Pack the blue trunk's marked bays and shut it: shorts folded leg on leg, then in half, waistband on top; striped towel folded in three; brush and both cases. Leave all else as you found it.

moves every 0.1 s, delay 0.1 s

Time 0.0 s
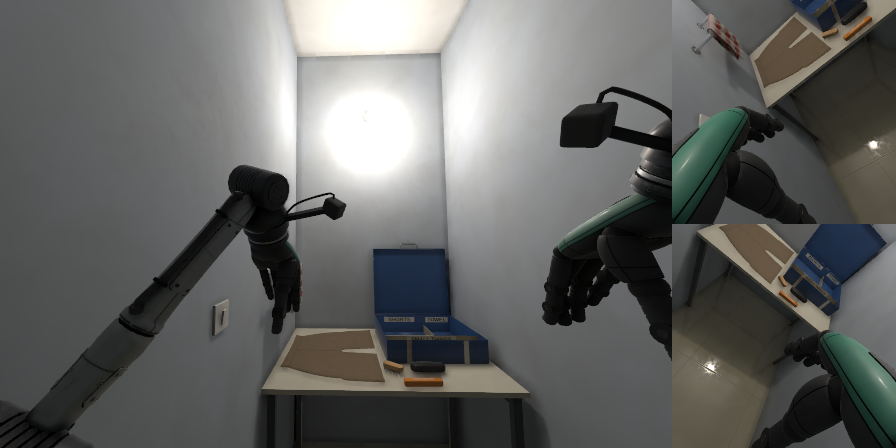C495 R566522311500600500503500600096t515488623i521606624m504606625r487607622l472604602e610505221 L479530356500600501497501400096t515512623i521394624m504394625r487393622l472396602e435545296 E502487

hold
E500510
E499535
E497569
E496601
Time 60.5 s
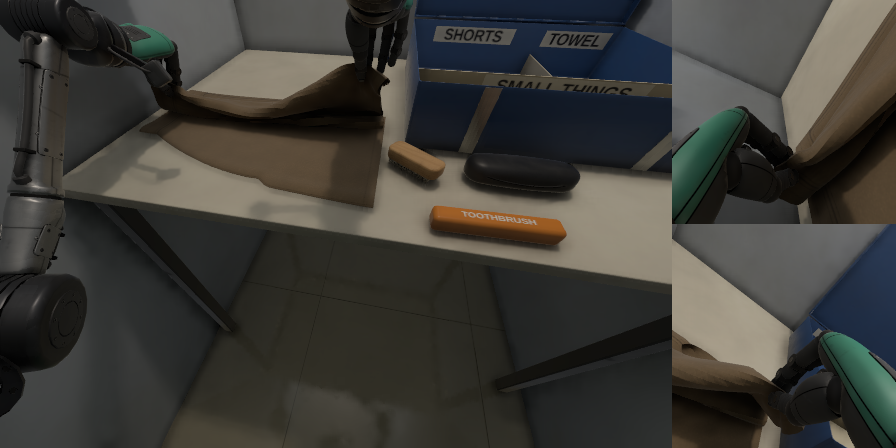C549 R511534360506592538516462591000t517537625i521553626m508550626r488547622l472549609e577495273 L418549383473584546464536414001t515464625i522448626m504448626r487452622l472451609e418561270 E500522

R497513484499501500500 L498504495500501498500
R498513484 L498504495499501498500
R498512484499500500500 L498503494499501498500
R498512483498500500500 L498504494499501497500
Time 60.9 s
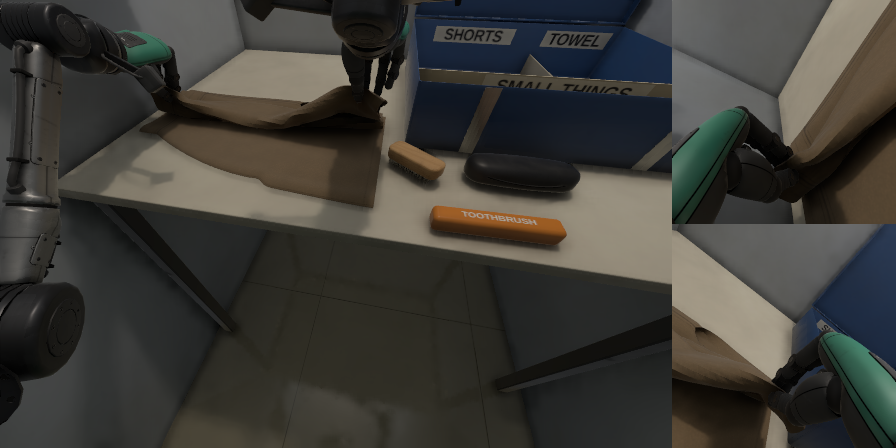C549 R510540354507593537517463591000t517537625i521553626m508550626r488547622l472549609e578495273 L418551381476586546464536414001t515464625i522448626m504448626r487452622l472451609e417563268 E500522

R498513483498501500500 L498503495499501497500
R497513484 L498504495499501498500
R497513484 L498504494499501498500
R497512484499501500500 L498504494499501498500
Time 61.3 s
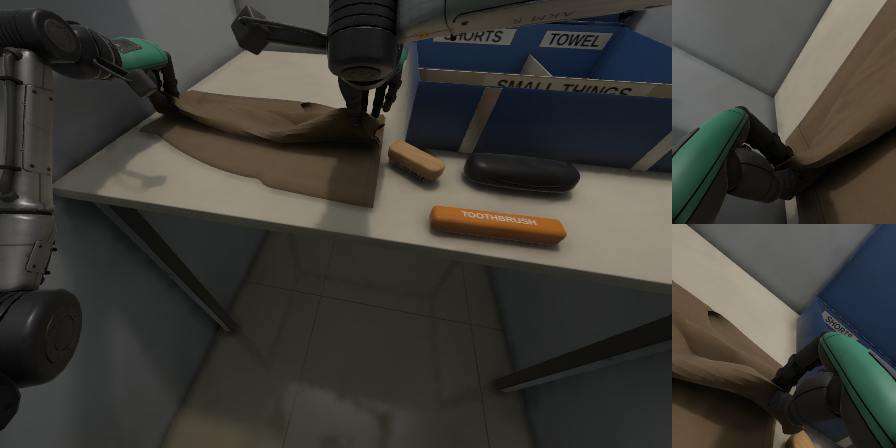C549 R509545347507593535518464592000t517537625i521553626m508550626r488547622l472549609e579496273 L417552378480587545464536414001t515464625i522448626m504448626r487452622l472451609e416565267 E500522

R497512484 L499503495500501498500
R497512484 L498504495500501498500
R498513483499500500500 L498504495499501497500
R498513483499501500500e500499500 L498503494499501497500
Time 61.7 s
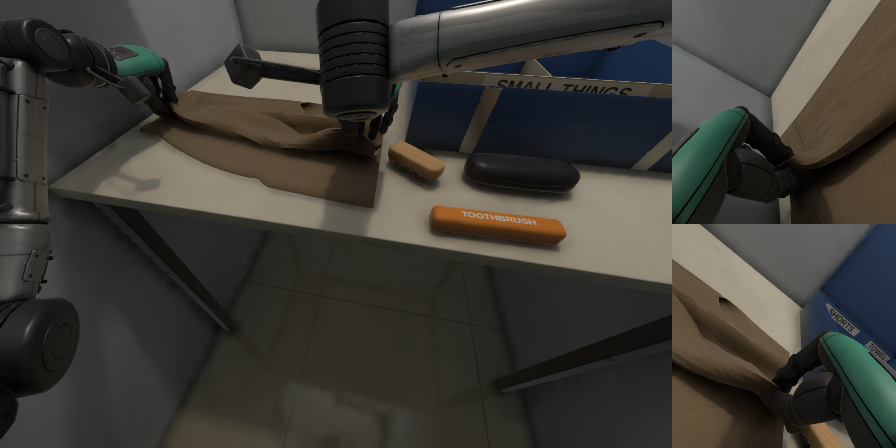C549 R507551340507594534519465592000t517537625i521553626m508550626r488547622l472549609e579497273 L416554376483588545464537414001t515464625i522448626m504448626r487452622l472451609e415567265 E500522

R498512485 L498503495
R498507491 L499502496500500499500
R499503496
L500500500
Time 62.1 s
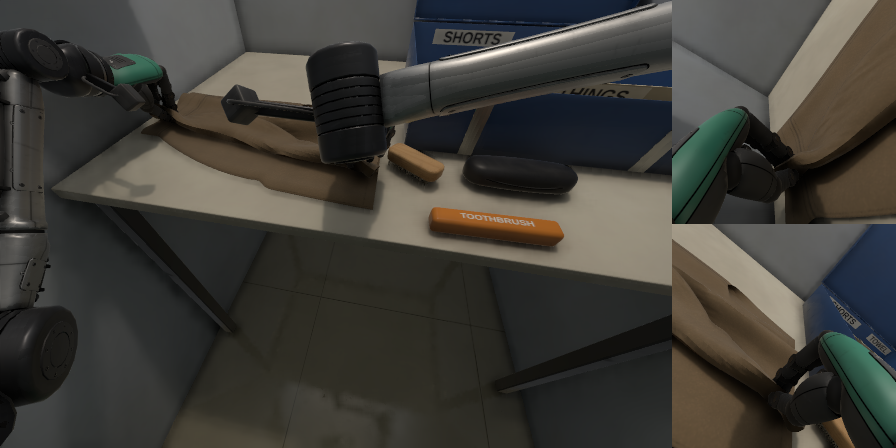C549 R507556335507594534519465592000t517537625i521553626m508550626r488547622l472549609e579498274 L416557375486589544464537414001t515464625i522448626m504448626r487452622l472451609e414568264 E500522

hold
R500499500499500500500 L500499500499500500500
R500499498497500501500 L500499499497498503500
R500500496494500501500 L501500499494496506500
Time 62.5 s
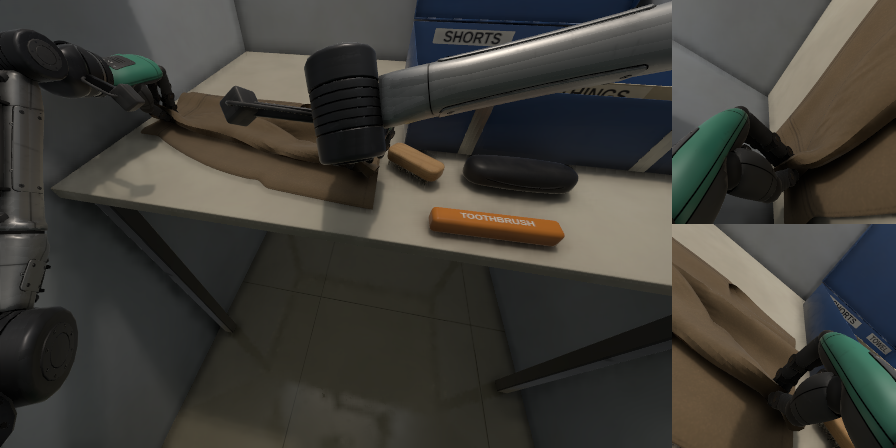C549 R506556334507594533519466592000t517537625i521553626m508550626r488547622l472549609e579498274 L416557375486589544465537414001t515464625i522448626m504448626r487452622l472451609e414568264 E500522

R500501495492499502500 L501500499493495508500
R499501495492499502500 L501500499493495508500
R499501494492499502500 L501500498493495508500
R499500494493499501500 L501501498493496507500
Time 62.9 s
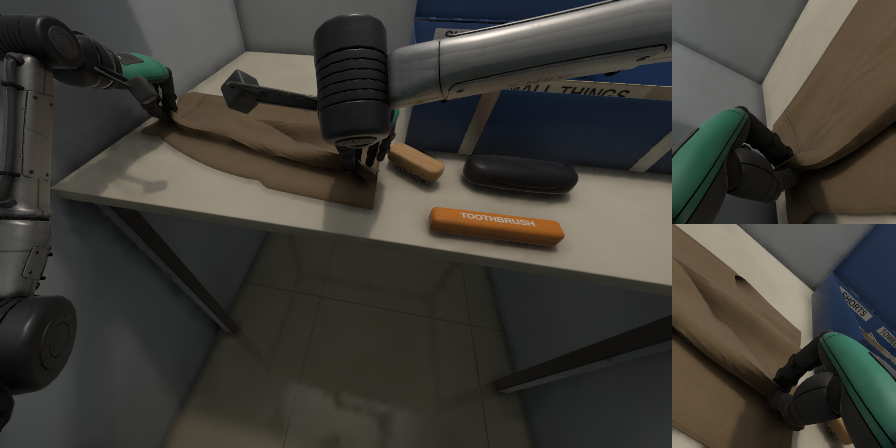C549 R506557332505597524519476595000t517536625i521553626m508550626r488547622l472549609e580498273 L415557374475590534467525409001t515464625i522448626m504448626r487452622l472451609e415565266 E500522

R500500497495499501500 L500500499496497505500
L500499500498499502500
hold
hold
